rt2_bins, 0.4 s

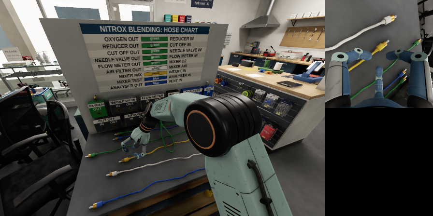R 496 215 50, -5 52 -85, 81 52 27, 36, tips 0 -26 133, 23 13 133, -22 13 133. Base. Head -17 32. Camera 69 183 562, 81 -25 -53, -30 -95 0

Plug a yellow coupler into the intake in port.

0 127 131 123 128 128 128 190 128 128 128 128 128 128 128 128 128 128 128 128 128 128
